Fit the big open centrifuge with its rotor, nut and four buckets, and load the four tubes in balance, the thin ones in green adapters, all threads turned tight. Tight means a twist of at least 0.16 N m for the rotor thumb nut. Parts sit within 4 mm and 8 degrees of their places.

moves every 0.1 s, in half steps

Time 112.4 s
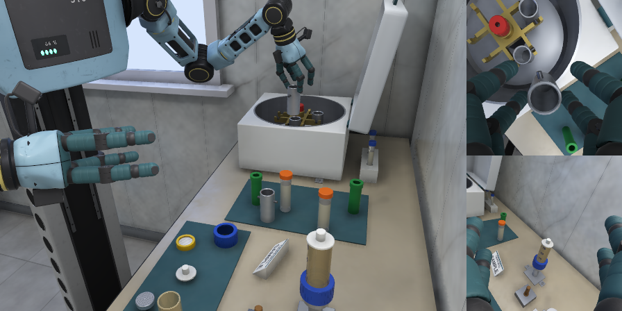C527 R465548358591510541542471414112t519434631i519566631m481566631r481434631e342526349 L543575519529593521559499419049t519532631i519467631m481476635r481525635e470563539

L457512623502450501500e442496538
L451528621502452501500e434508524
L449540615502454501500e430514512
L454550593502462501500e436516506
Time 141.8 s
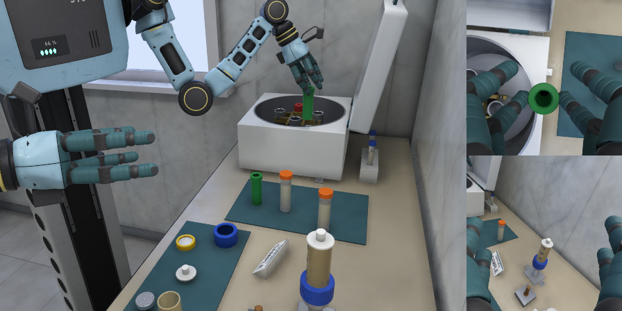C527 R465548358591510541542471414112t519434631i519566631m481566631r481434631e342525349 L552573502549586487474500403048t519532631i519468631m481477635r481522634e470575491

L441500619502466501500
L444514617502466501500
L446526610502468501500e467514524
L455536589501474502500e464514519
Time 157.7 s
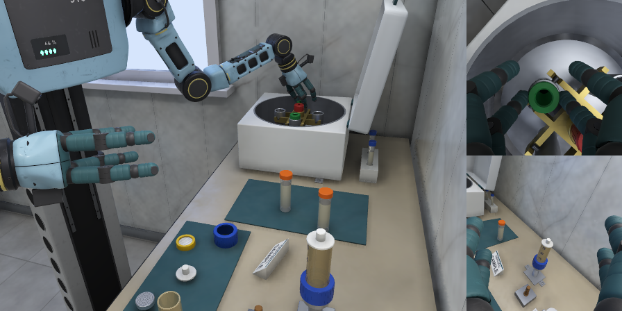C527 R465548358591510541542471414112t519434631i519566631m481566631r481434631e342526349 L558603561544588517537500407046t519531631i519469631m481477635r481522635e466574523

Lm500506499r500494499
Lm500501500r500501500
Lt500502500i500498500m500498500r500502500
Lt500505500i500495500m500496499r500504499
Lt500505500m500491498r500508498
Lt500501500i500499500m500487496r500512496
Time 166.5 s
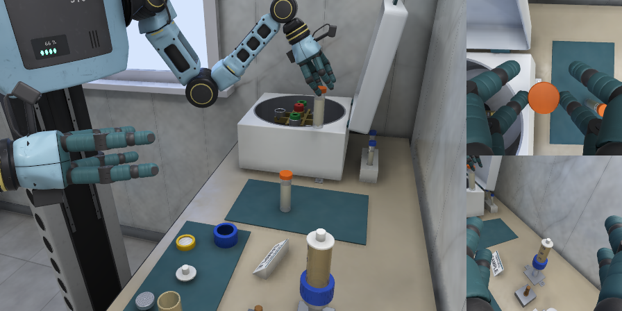C527 R465548358591510541542471414112t519434631i519566631m481566631r481434631e342525349 L557570491548586483468500405045t519531631i519469632m481477634r481523634e474573509

L506482632500458500500
L506492634502456501500e503492534
L503498635502456501500e503492536
L501500635502456501500e503492534
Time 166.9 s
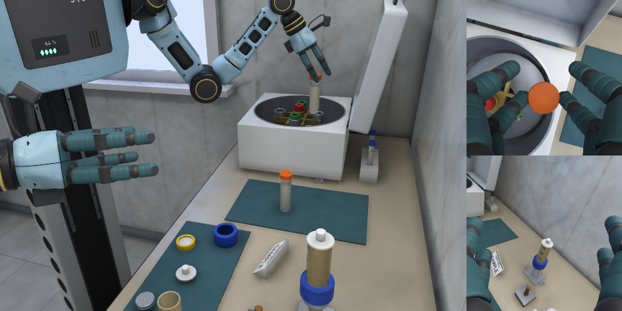C527 R465548358591510541542471414112t519434631i519566631m481566631r481434631e342525349 L559567516550586497495499400045t519531631i519469632m481477634r481523634e475572514

L501500629500458500500e504490530
L500502610500464500500
L500502587502472501500
L498502553502482501500
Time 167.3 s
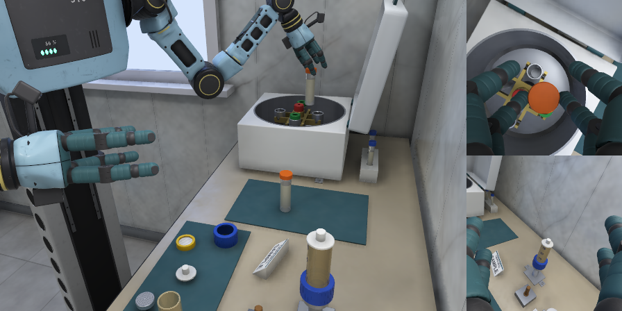C527 R465548358591510541542471414112t519434631i519566631m481566631r481434631e342525349 L559568536550586507516499401045t519531631i519469632m481477634r481523634e476570518

hold
L497500510
hold
hold
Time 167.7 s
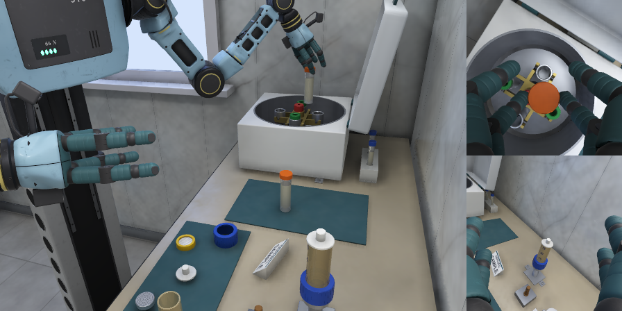C527 R465548358591510541542471414112t519434631i519566631m481566631r481434631e342526349 L559568539549587510520499402045t519531631i519469632m481477634r481523634e476570519

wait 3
L498498499
hold
hold
L514508502
L530518504
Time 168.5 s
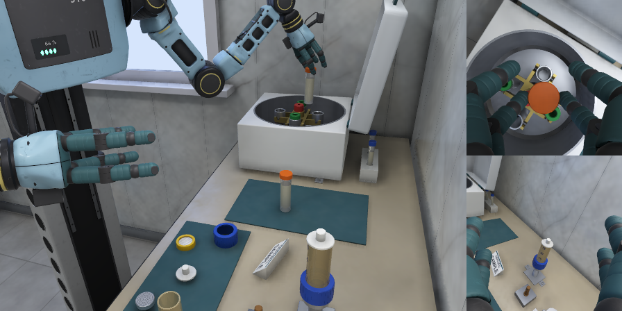C527 R465548358591510541542471414112t519434631i519566631m481566631r481434631e342525349 L561569539549587510520500402045t519531631i519469632m481477634r481523634e476570519

L544528508
L545530508
L531530506
L515528504
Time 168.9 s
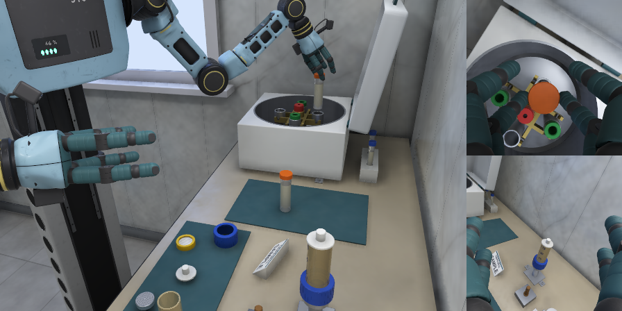C527 R465548358591510541542471414112t519434631i519566631m481566631r481434631e342525349 L568574540549587510520500402045t519531631i519469632m481477634r481523634e479568519

L502526501
L498526501
L496528499
L498532501
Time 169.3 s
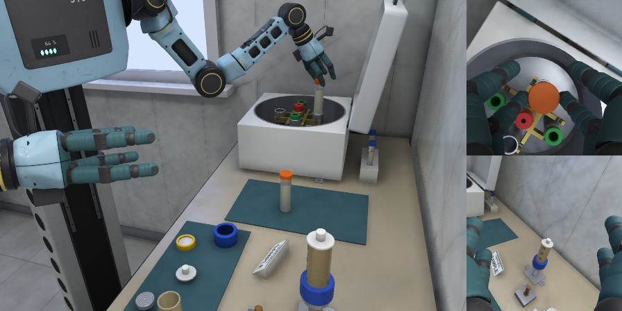C527 R465548358591510541542471414112t519434631i519566631m481566631r481434631e342525349 L568579540549587510520500402045t519531631i519469632m481477634r481523634e477570518

L498548501
L498564501
L498578499
L498578499e471516494
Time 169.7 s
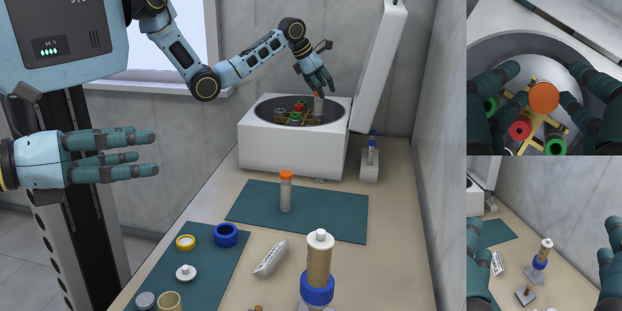C527 R465548358591510541542471414112t519434631i519566631m481566631r481434631e342525349 L568590540549587510520500402045t519531631i519469632m481477634r481523634e474572516

L496564499
L496546501
L496524501
L498510501
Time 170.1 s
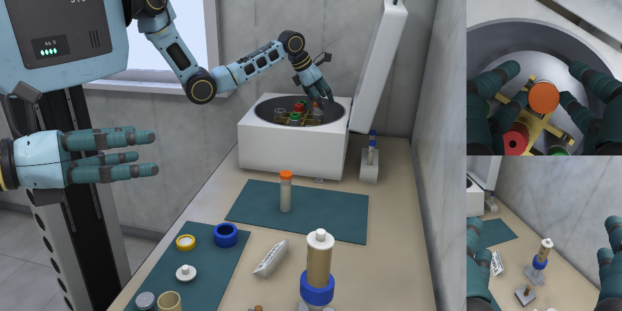C527 R465548358591510541542471414112t519434631i519566631m481566631r481434631e342525349 L568598540549587510520500402045t519531631i519469632m481477634r481523634e470574516

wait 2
Lm500508498r500492498
Lm500503499r500497499
Lt500501500i500499500m500499500r500501500
Lt500504500i500496500m500497500r500503500
Lt500506500i500494500m500495499r500505499
Lt500502500i500498500
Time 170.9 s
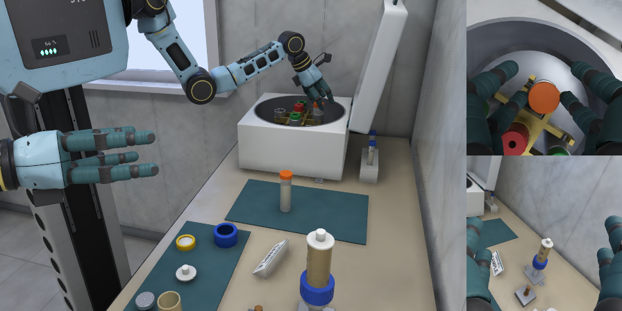C527 R465548358591510541542471414112t519434631i519566631m481566631r481434631e342526349 L568598540549587510520500402049t519533631i519468632m481475634r481525634e470574516

Lt500497500i500502500m500496499r500504499
Lm500492498r500509498
L498484499i500503500m500495498r500505498
L497460497500502500500m500498499r500502499
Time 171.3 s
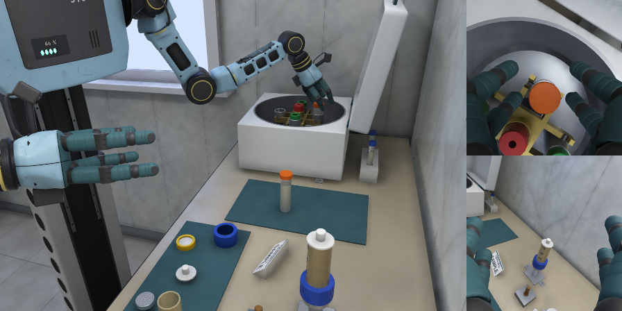C527 R465548358591510541542471414112t519434631i519566631m481566631r481434631e342525349 L568598540549587510520500402047t519531631i519468632m481468632r481532632e470574516

L494444484500506500500m500501499r500499499
L490444466500514500500r500498499
L483458441500526500500m500502499
L475476417500536500500
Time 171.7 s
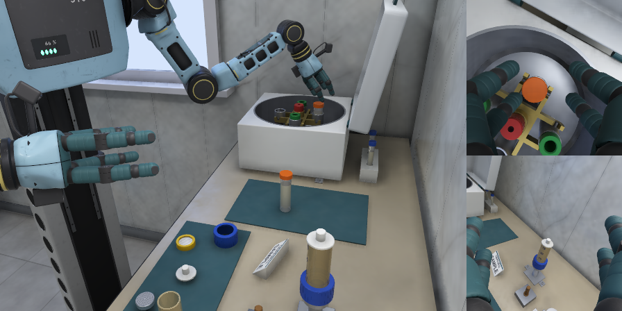C527 R465548358591510541542471414112t519434631i519566631m481566631r481434631e342525349 L567589535550586507513500401046t519531631i519469632m481469631r481531631e471573516

L467494398499542502500
L459508390499546502500e464518488
L452516386499548502500
L446520384499548502500
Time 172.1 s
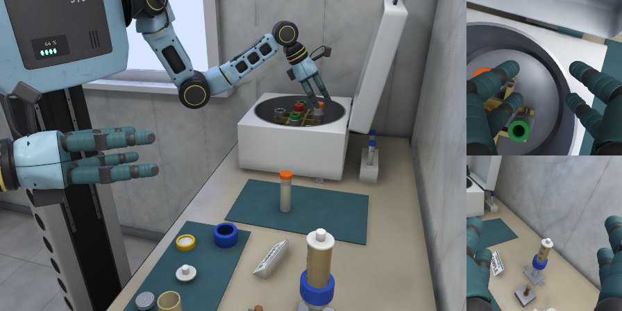C527 R465548358591510541542471414112t519434631i519566631m481566631r481434631e342526349 L561589517549587495488501401046t519531631i519469632m481470631r481531631e466576513

L442522385499548504500
L438522384499548504500
L433524385498548501500
L429524386498548501500
